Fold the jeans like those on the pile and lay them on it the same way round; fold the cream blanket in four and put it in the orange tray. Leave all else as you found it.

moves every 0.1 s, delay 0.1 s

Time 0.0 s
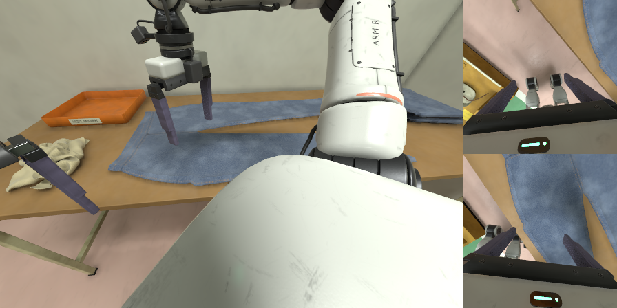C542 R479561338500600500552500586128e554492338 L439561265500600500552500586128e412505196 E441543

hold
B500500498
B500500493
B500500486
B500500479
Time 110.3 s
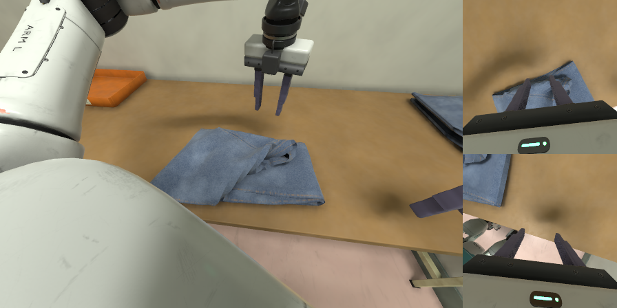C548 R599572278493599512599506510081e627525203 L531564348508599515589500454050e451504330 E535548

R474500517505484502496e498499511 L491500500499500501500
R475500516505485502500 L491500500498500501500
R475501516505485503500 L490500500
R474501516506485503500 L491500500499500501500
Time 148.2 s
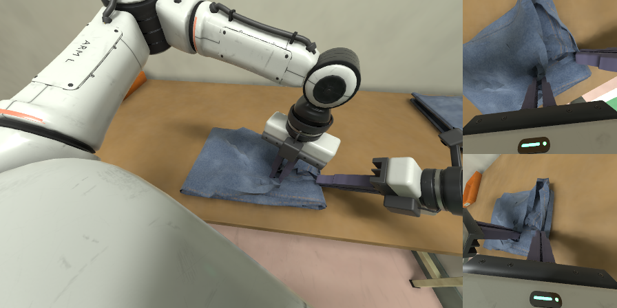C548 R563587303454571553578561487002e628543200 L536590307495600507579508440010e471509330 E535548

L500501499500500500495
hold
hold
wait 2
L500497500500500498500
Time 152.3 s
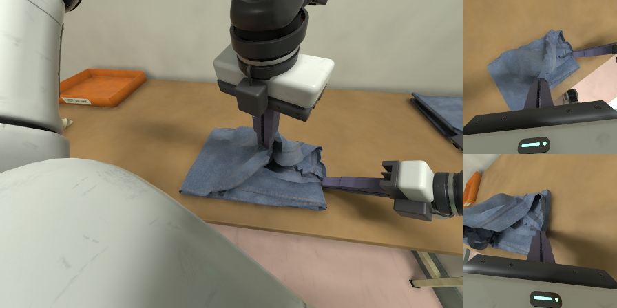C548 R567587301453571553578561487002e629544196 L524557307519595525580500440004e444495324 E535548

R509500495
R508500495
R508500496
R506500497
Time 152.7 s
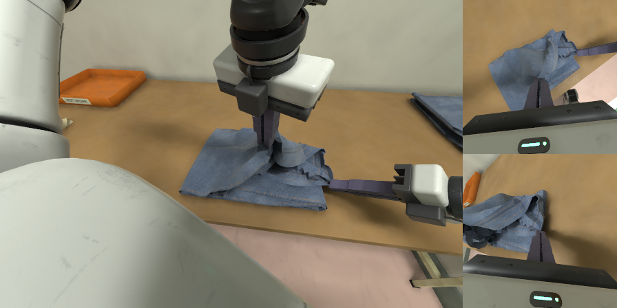C548 R570587299454571553578561487002e629544193 L524557307519595524580500440004e444495324 E535548

R504500498
hold
hold
R501500500
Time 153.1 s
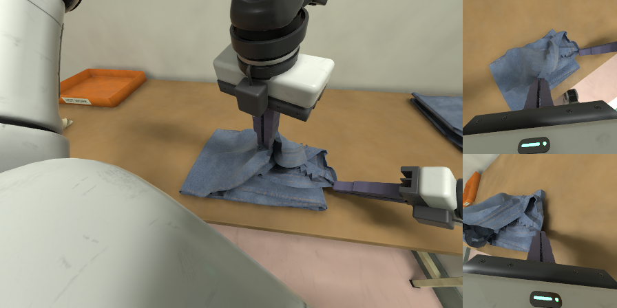C548 R572587298453571553578561487002e629544192 L524557307519595525580500440004e444495324 E535548

hold
hold
hold
hold
R500500500500500500534
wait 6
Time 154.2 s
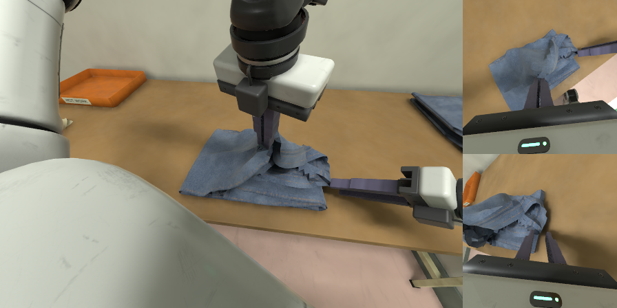C548 R572587298453571553578561487036e629544192 L524557307519595525580500440004e444495324 E535548

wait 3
R501499499500500500508
R503497498
R505494496
R507492494
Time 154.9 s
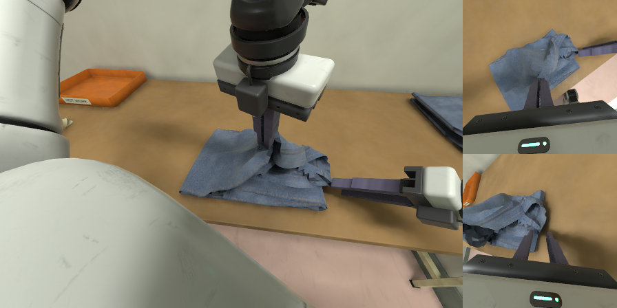C548 R573586297454571553578561487043e629543190 L524557307519595525580500440004e444495324 E535548

R506490492501500500500e500494490
R504490492502499499500e500493490
R501491493503497497500
R499491494505494494500
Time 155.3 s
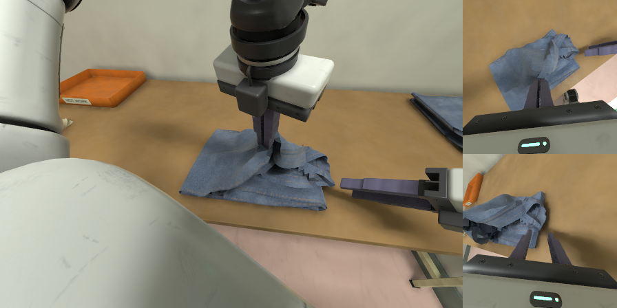C548 R575582294454570554579560490044e629541186 L524557307519595524580500440004e444496325 E535548

R497490495507492492500
R494491495508492491500
R493491495508492491500
R491491496508492491500
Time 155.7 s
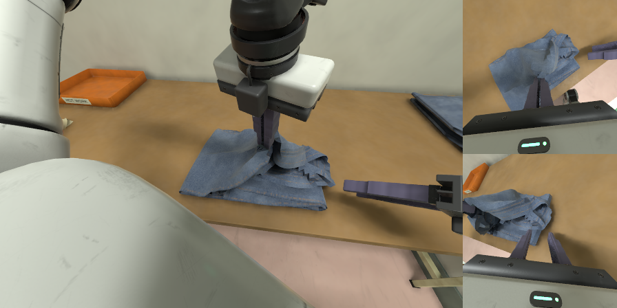C548 R573578292456570557586551504044e629540184 L524557307519595524580500440004e444495324 E535548

R488491496508492491500
R485492496508492491500
R483492497508492492500
R483492497507492493500
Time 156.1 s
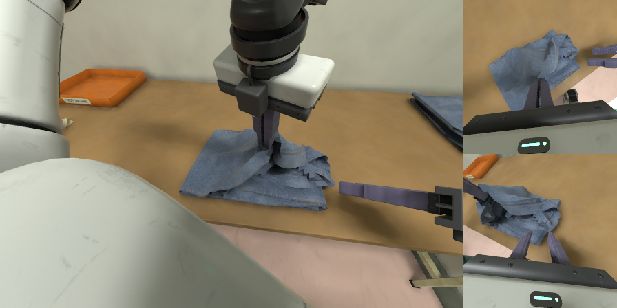C548 R567574290459568560591535522044e629539184 L524557307519595525580500440004e444495325 E535548

R484493498506493493500
R486495499505495495500
R490497499504497497500
R495499499
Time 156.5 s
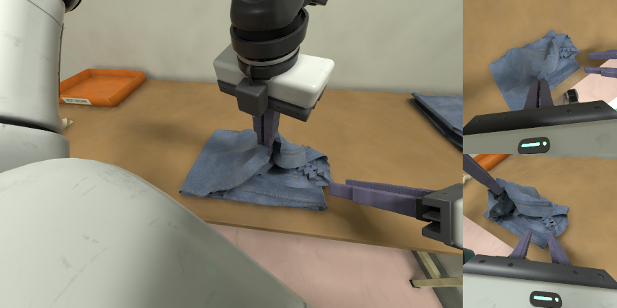C548 R561572289460567562591526531044e629538186 L524557307519595525580500440004e444495324 E535548

hold
hold
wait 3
R501500501
hold
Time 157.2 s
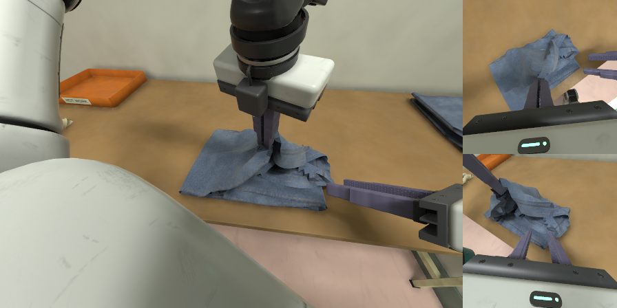C548 R560572290460567563591526532044e629538186 L524557307519595525580500440004e444495325 E535548

hold
R498500500501498499500 L500500501498499497500
R495499500503496498500 L501500503495498494500
R493499499505495497500 L502501504492497492500
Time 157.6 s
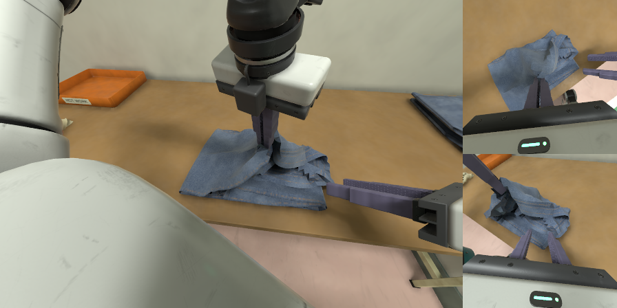C548 R560572290459566563591524535044e629539186 L524557308523595522581494441004e441498325 E535548

R492499499505494497500 L502501504491496490500
R491499499506493497500 L502501505490495489500
R490499499506493496500 L502501505490495489500
R491499499506493496500 L503500505490496488500
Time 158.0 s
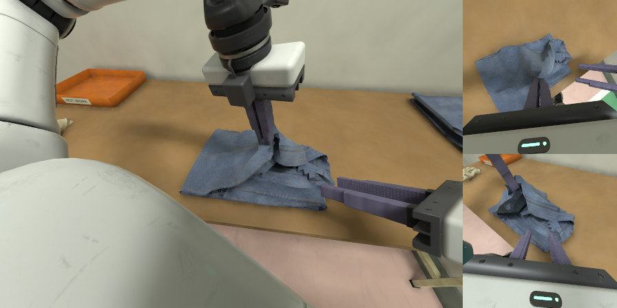C548 R556571289456563564588516545044e629540186 L525558310536593510582474449004e430506327 E535548

R491499499506493497500e500499499 L503500505490496488500
R491499499506493497500 L502500505489495488500
R491499499506493496500 L502500505490495489500
R491500499505494497500 L502500505491496490500
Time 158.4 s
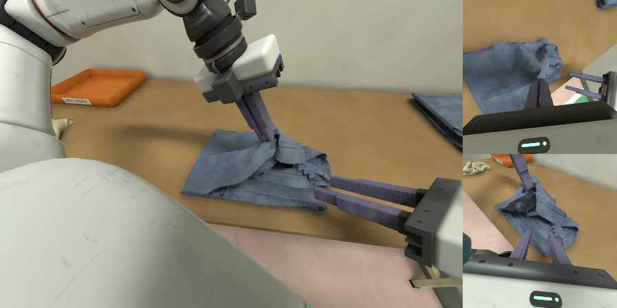C548 R552571289452559565583506555044e629540186 L526558312551586499579452460004e419516326 E535548

R492499499504494498500 L502499505492497491500
R494499499504495498500 L501499504493497493500
R496499500503497498500 L501499503495497495500
L501500501498499497500
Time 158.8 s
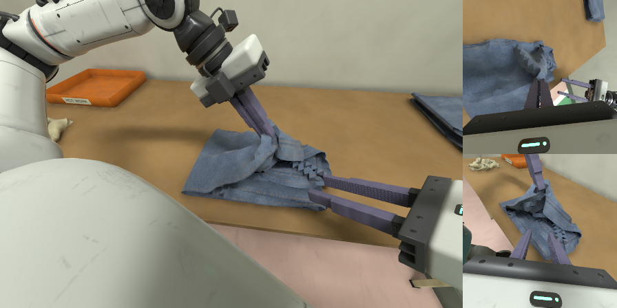C548 R549571289450557565579500561044e629541186 L526558314560579493574441469004e413522324 E535548

L500500500
hold
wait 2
R497499501501499501509
R493498504502497502526
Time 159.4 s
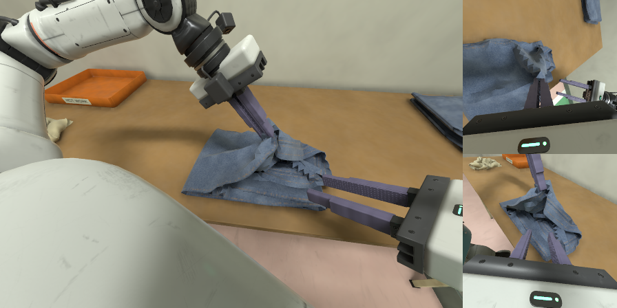C548 R549570289450557565579500561044e629541186 L526558314561579493574440469004e412522324 E535548

R490497506503495503500
R488497507504495504539
R488496507504495504500
R489496507504495503528
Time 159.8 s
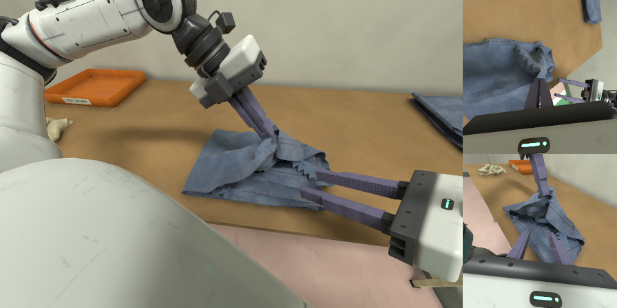C548 R544569291442551564574501567073e629543190 L526558314561579493574440469004e412522324 E535548

R491497505503496502500
R493498503502498502500
R497499502501499501500
hold
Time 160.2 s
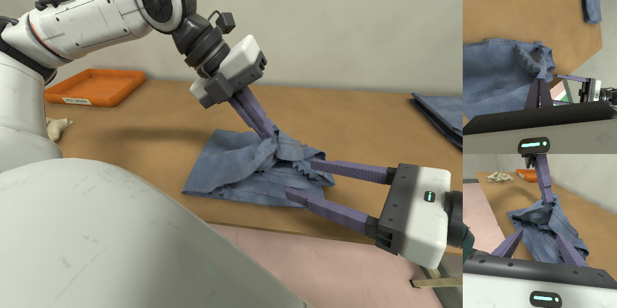C548 R541568293438547563571500570090e629545192 L526558314561579493574440469004e412522324 E535548

hold
hold
R501500499 L500500500498496500500
L499499500495493501500
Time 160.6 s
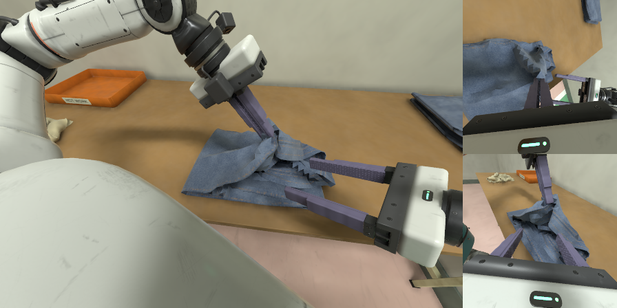C548 R541568293438547562571500571090e629545192 L526558314561579493575440472004e412522324 E535548

R501500498500501500500 L499499500494490502500
R502500498 L499499501493488503500
R502500498500501500500 L498499500492487504500e503492500
R502500499500501500497 L498498501492486503500
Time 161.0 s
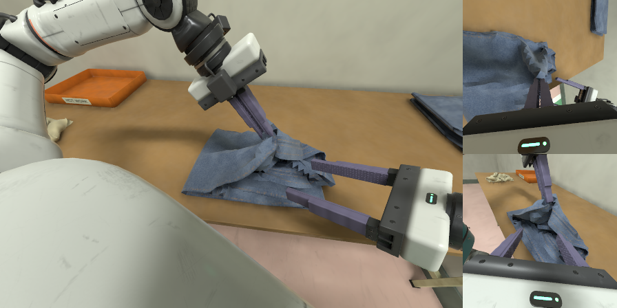C548 R542568293438547563572500570090e629545191 L526558314558581495580441491004e413520324 E535548

R501500499 L498498501492486503500
R501500498500501500500 L498499500492487503500
R501500498 L498499500492487503500
R502500498 L498498500492487504500
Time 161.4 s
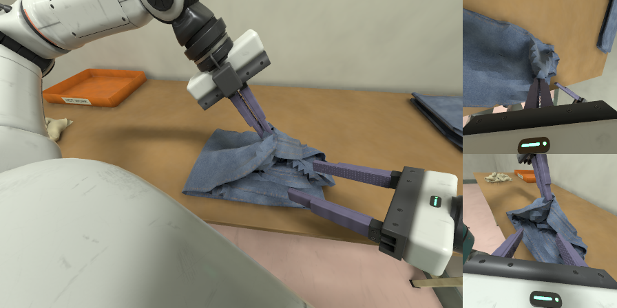C548 R542568292439547564573500569087e629545190 L525557315556583497582445515004e414518324 E535548

R502500499500501500500 L498498500492486504500
R502500499500501500497 L498499500492486503500
R501500498500501500500 L497499501492487503500
R501500498 L498498501492487503500
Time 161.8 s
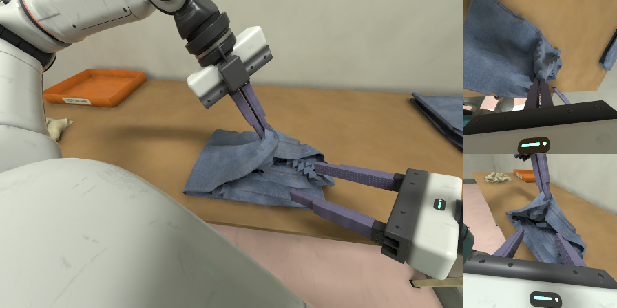C548 R543568291440547565573500568084e629544188 L524557315551586497580453538004e416516324 E535548

R502500498500501500500 L498498500492486503500e503492499
L498499499492486503500
R501500498 L498499500492487503500
R502500499500501500497 L498499500492487504500
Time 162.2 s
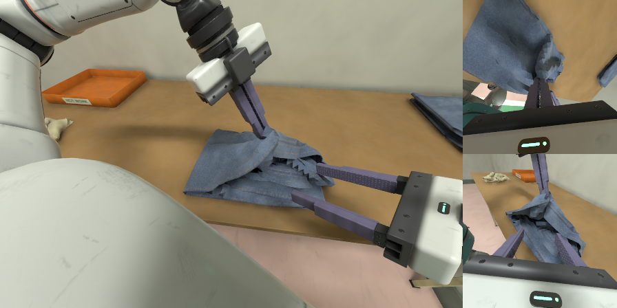C548 R543568291441547565574500567084e629544187 L523556315548588497573461556003e417514324 E535548

R502500499 L498499500492486504500
R502500498500501500500 L497499500492487503500
L498498500493488502500
R501500499 L498498500494489502500
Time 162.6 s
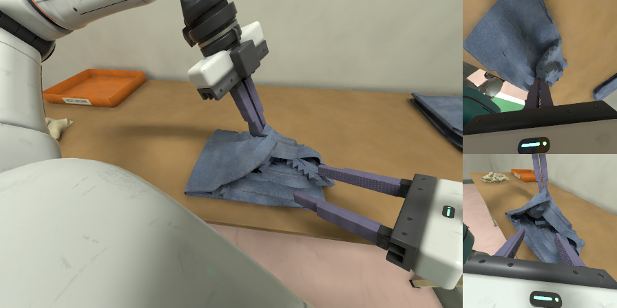C548 R544568290442547566575500566081e629544186 L522556315544590496560474575003e419512325 E535548

R501500499500501500500 L499499499495491502500
R501500499 L499499499496494502500
L499499500498497501500
hold
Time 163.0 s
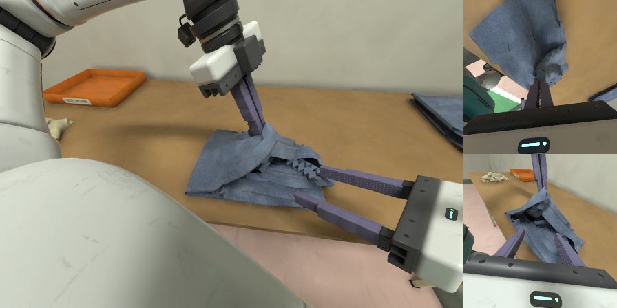C548 R545568290442547567576500565081e629544185 L521556315542591495553480582003e420511325 E535548

hold
hold
R498499502500499500497
R496499505501498501493
R493500508501497501500
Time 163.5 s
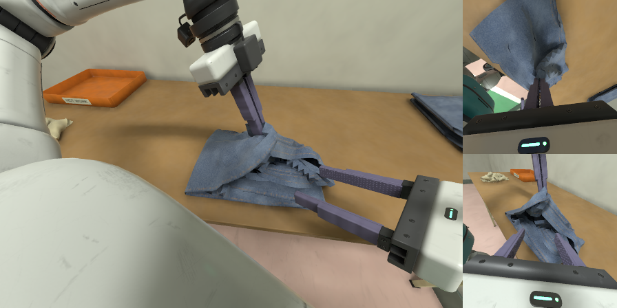C548 R544568290442547566575500566081e629545186 L521556315542591495553480582003e420511325 E535548

R492500509501497501489
R492500510502497501500
R492500510502497502497
R491499510501497502500e499502515
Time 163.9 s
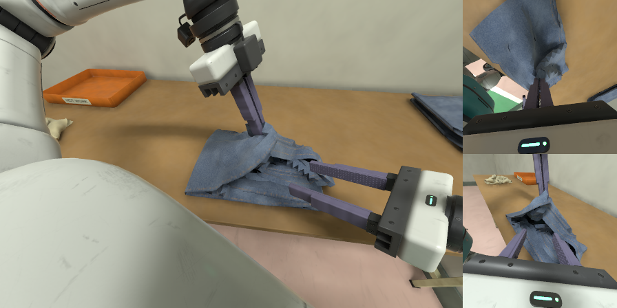C548 R541568294438544564572500570067e629547193 L521556315542591495553480582003e420511325 E535548

R492499510501497501497e499500515
R493499509501497501500e498502514
R493499508501497501500e499503511
R495500507501498501500
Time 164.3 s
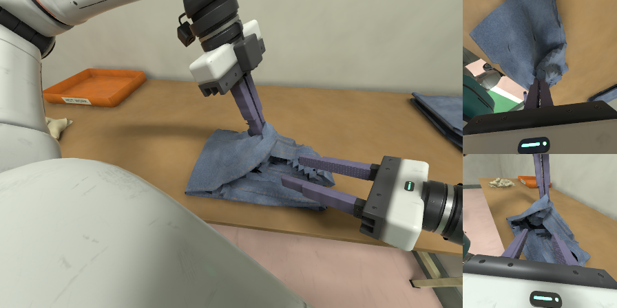C548 R537567299434542562568500573064e628547199 L521555315542591495553480582003e420511325 E535548

R496500504501499501500
R499500502
R500500501501500500497
R500500500500500500497
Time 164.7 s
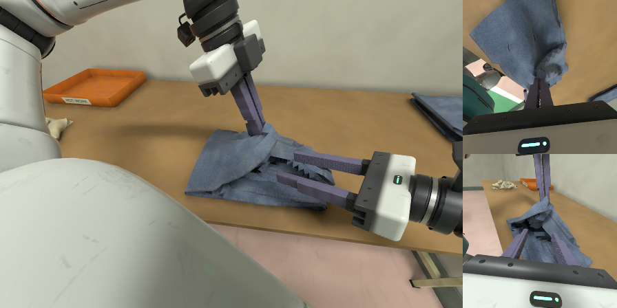C548 R536568300432541561567500574064e628548200 L521555315542591495553480582003e420511325 E535548

hold
hold
hold
hold
R497500501502500501500
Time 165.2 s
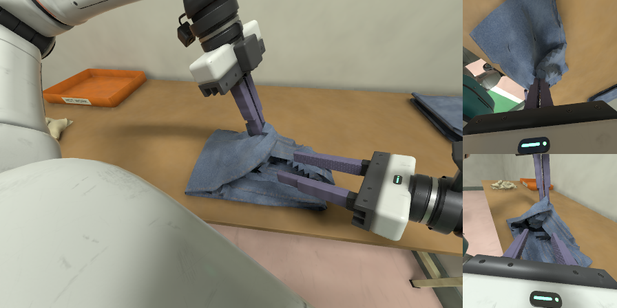C548 R536568300432541561567500574061e628548200 L521555315542591495553480582003e420511325 E535548

R493500501503500503500
R490501502504500505500
R488502502505500506500
R487501502505500506500
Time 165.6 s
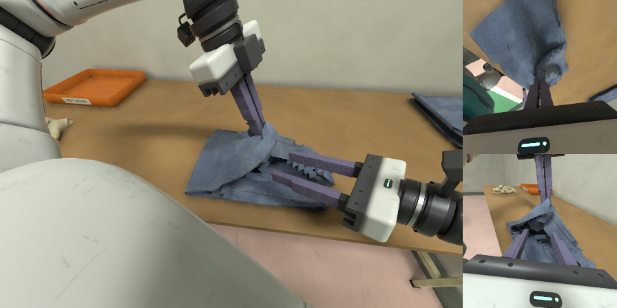C548 R532568301430533563567500574061e627552200 L521555315542591495553480582003e420511325 E535548

R487500502505500505500
R488501503504500504500
R489501503502500503500
R489500505
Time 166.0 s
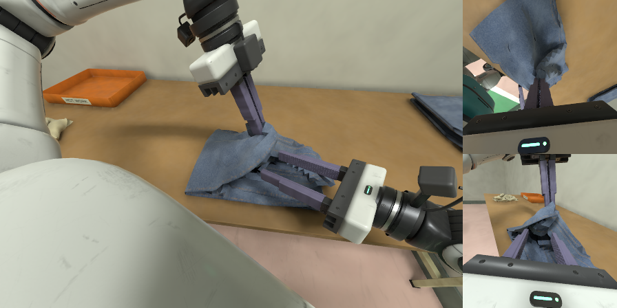C548 R527568302428525565567500574061e626557203 L521555315542591495553480582003e420511325 E535548

R489500506
R491501508
R491500509
R492500509
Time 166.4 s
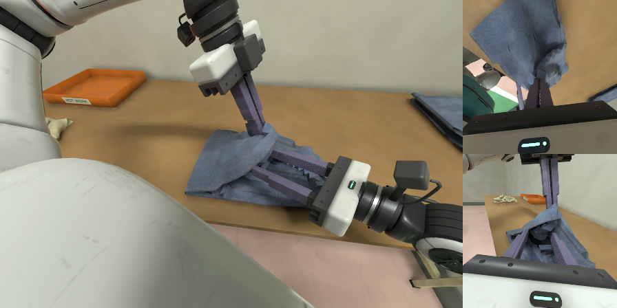C548 R522568306428524565567500574061e623560209 L521555315542591495553480582003e420511325 E535548

R493500509
R495500508
R496500505
R498500502
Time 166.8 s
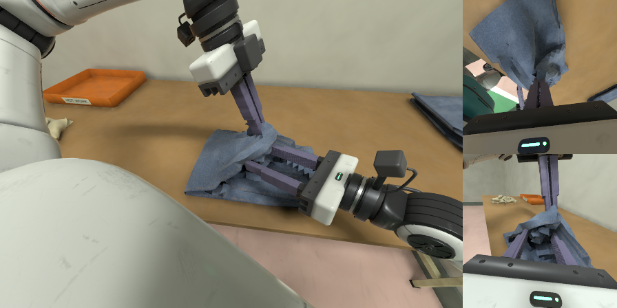C548 R520568309428525565567500574061e622561212 L521555315542591495553480582003e420511325 E535548

R499500501
hold
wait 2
R500500500501500500490
hold
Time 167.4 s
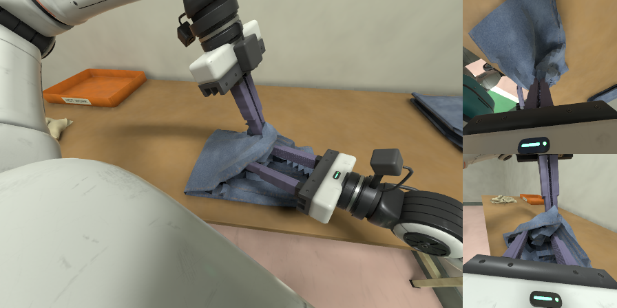C548 R520568309428524565567500574061e621562213 L521555315542591495553480582003e420511325 E535548

hold
hold
R499500499500500500497
hold
